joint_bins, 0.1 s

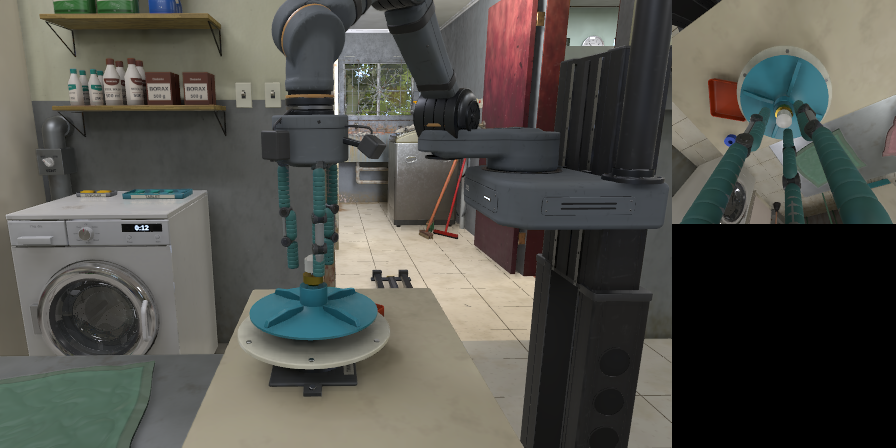R joints -1 -50 36 91 -17 63 18, 467 317 156, 0 -1 -100, -29 96 0, 44. Torso joints 813. Camera 435 942 350, 0 -98 -22, -100 0 -1

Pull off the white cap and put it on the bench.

128 128 128 128 128 128 128 7 128
